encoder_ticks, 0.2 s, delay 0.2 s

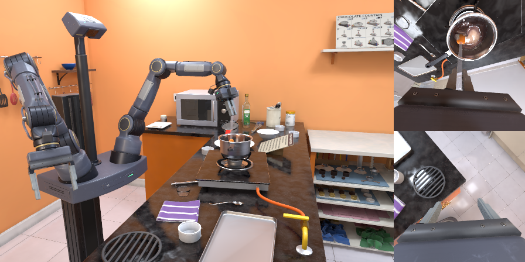R joints 33 0 5 109 -20 38 0, 409 -445 1070, 40 -15 -91, -34 -94 0, 88. L joints 4 20 -9 66 -3 67 149, 576 360 1184, 41 -12 -90, 27 96 0, 12. Torso joints 546. Base. Camera 1171 -870 1430, -53 81 -24, 84 54 -1
2427,2043,2108,3290,1820,2479,2047,88,2092,2280,1942,2804,2011,2809,3738,12,546,0,0,2048

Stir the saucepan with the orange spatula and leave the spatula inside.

2427,2041,2108,3292,1822,2478,2044,88,2156,2410,1980,2591,2025,2886,3709,0,546,0,0,2048
